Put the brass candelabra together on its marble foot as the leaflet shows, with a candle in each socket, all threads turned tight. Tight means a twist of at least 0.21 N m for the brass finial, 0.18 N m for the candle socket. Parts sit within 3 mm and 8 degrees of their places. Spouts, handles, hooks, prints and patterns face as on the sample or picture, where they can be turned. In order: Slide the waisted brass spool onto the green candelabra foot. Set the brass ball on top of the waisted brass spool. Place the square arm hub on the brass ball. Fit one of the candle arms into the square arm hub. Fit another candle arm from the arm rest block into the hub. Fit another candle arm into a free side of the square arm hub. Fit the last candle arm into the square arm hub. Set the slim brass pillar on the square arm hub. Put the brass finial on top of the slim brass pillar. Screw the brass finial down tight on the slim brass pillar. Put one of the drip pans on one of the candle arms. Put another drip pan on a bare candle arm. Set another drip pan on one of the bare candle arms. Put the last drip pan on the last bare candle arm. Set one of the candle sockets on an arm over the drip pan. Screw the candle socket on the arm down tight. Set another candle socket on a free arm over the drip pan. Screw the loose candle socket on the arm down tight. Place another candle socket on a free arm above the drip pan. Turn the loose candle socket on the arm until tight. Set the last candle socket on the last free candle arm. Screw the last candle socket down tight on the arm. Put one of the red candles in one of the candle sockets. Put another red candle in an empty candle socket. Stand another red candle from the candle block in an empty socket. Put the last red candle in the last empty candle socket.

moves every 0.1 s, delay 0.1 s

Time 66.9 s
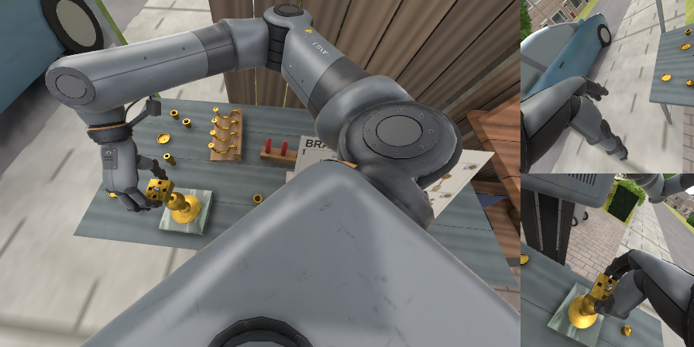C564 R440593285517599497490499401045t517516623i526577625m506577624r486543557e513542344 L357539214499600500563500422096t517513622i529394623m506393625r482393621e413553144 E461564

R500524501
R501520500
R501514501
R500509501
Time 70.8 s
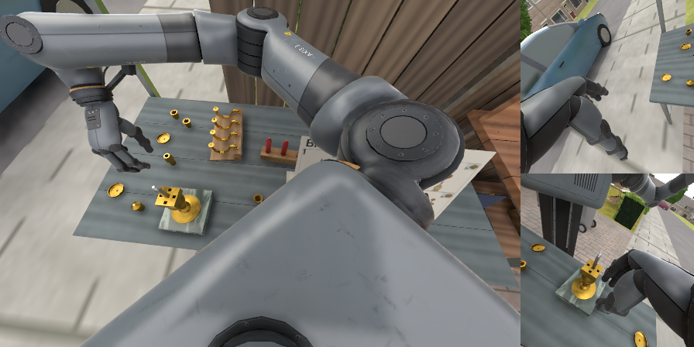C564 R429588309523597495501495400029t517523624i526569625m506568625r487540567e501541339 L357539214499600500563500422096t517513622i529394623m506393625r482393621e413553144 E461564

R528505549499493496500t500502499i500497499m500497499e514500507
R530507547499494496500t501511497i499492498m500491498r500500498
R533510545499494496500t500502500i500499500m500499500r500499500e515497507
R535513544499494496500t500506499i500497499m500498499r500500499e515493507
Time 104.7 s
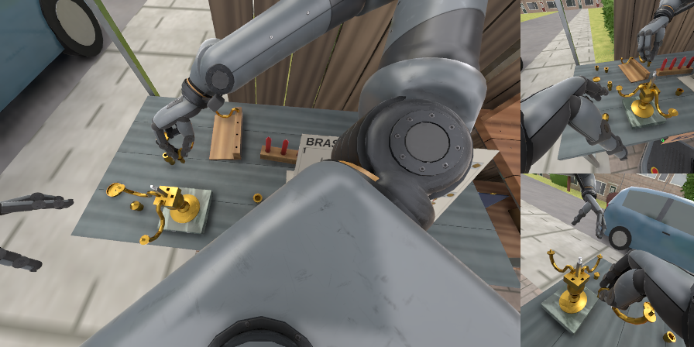C564 R450585307490592463402484489003t516537623i524556625m506555624r486542556e560511339 L395584261552585499503497400096t517513622i529394623m506393625r482393621e401553154 E461564

R484505482501502501500e480503507
R486506481500499501500e481512509
R487507481500495501500
R491506487
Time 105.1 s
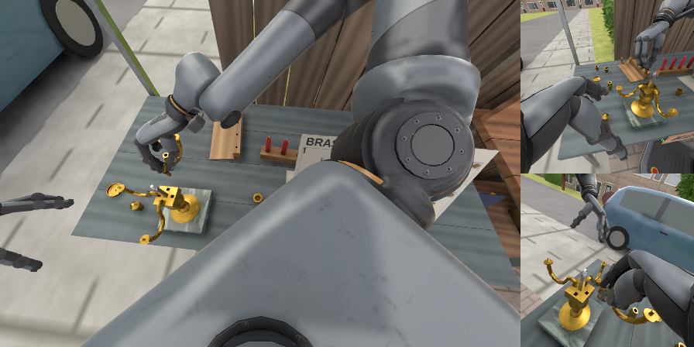C564 R442588298488592463402484491003t516537623i524556625m506555624r486542556e550510342 L395584261552585499503497400096t517513622i529394623m506393625r482393621e401553154 E461564

R496503495500498500500
hold
hold
hold
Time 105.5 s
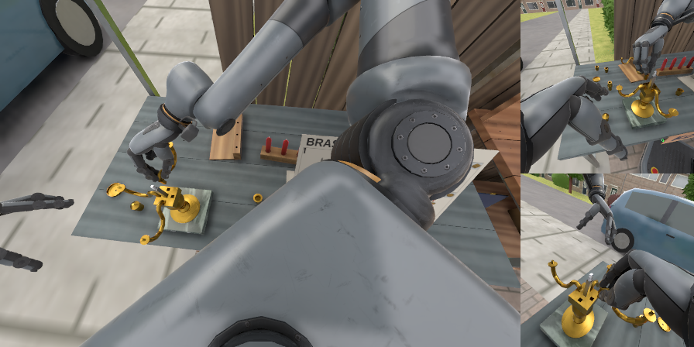C564 R440589295490592463402484487003t516537623i524556625m506555624r486542556e546511343 L395584261552585500503497400096t517513622i529394623m506393625r482393621e401553154 E461564

R500499500
R500501498501500500500
R502505493t503517493i499488495m500493496r500501500
R504507490
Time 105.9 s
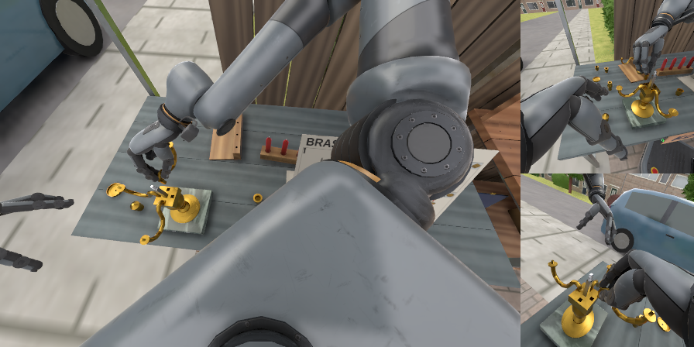C564 R440589294489592463402484487003t516537623i524556625m506555624r486542556e546512343 L395584261552585500503497400096t517513622i529394623m506393625r482393621e401553154 E461564

R503504493
hold
hold
R500502499
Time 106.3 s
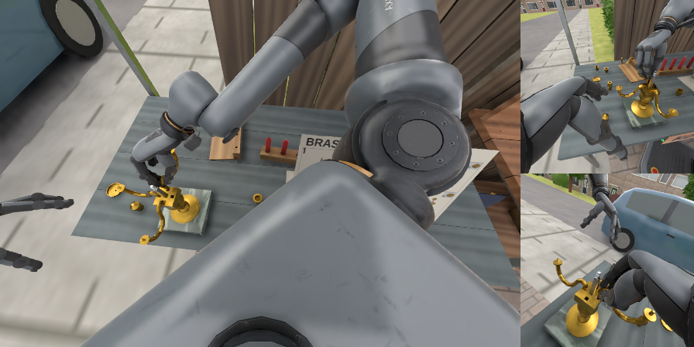C564 R441591292489592463402484487003t516536623i524556625m506555624r486543556e547517345 L395584261552585500503497400096t517513622i529394623m506393625r482393621e401553154 E461564

R500505499
R501506499
R501506500
hold
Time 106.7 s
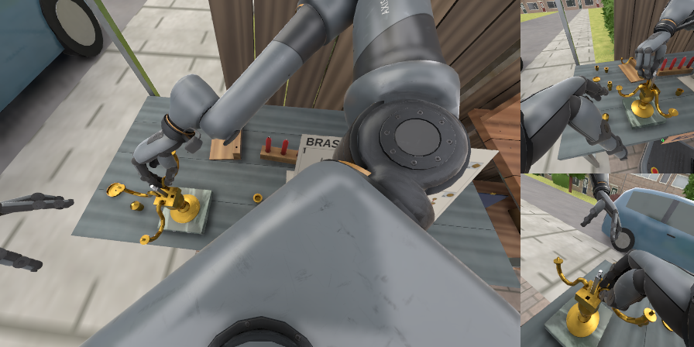C564 R441593291489592463402484487003t516536623i524556625m506555624r486543556e547520345 L395584261552585500503497400096t517513622i529394623m506393625r482393621e401553154 E461564

hold
hold
R500504500
R500508500
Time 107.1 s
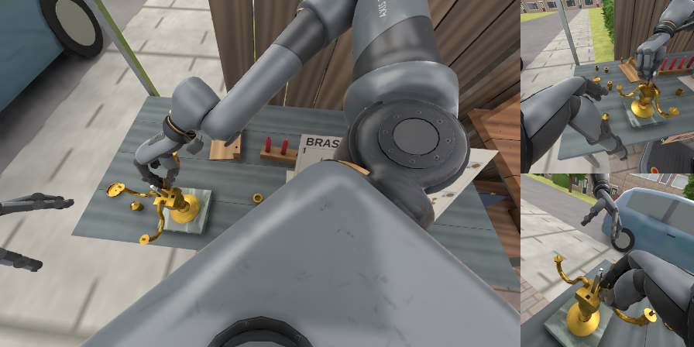C564 R441594291489592463402484487003t516536623i524556624m506555624r486543556e547520346 L395584261552585500503497400096t517513622i529394623m506393625r482393621e401553154 E461564

R500510500
R500511500
R500512500
R501511500
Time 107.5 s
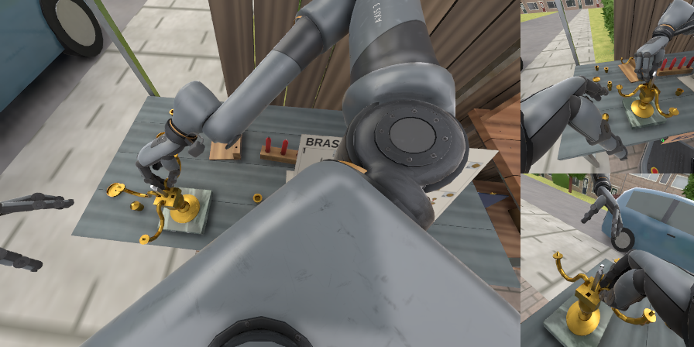C564 R441596292489592463402483487003t516537623i524556624m506555624r486543556e546524346 L395584261552585500503497400096t517513622i529394623m506393625r482393621e401553154 E461564

R501508500
hold
hold
R500504500t502512496i499491496m500495498
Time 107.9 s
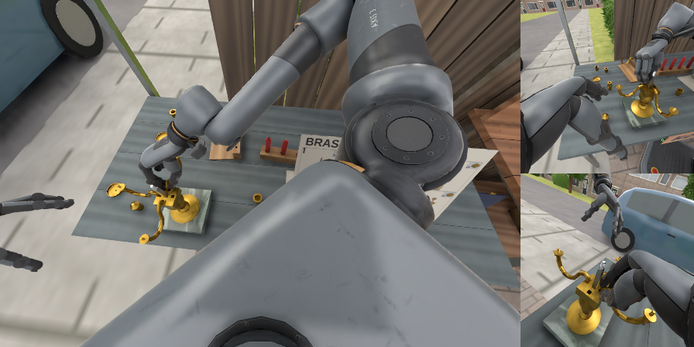C564 R441598292489592463402483487002t516537622i524556624m506555624r486543556e546525347 L395584261552585500503497400096t517513622i529394623m506393625r482393621e401553155 E461564

R500501500t501504499i500497499m500498499
R500500500t500499500i500501500m500501500
R500500501t500499500i500501500m500501500
R501499501t500499500i500502500m500502500
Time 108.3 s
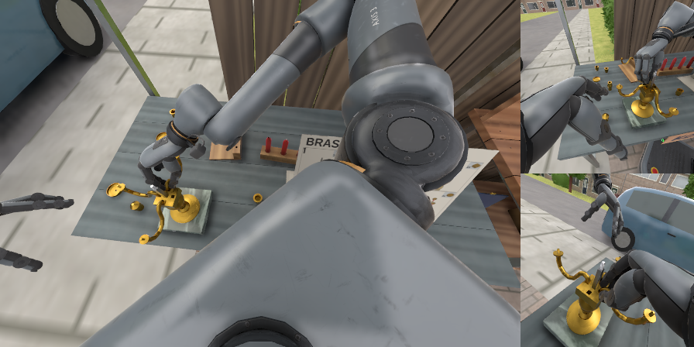C564 R441598292489592463402483487006t516535623i524558625m506556624r486543556e547525347 L395584261552585500503497400096t517513622i529394623m506393625r482393621e401553154 E461564

R501498501t500498500i500502500m500502500
Rt500496500i500504500m500504500
hold
R500500500499500500500t500499500i500503500m500504500r500499502
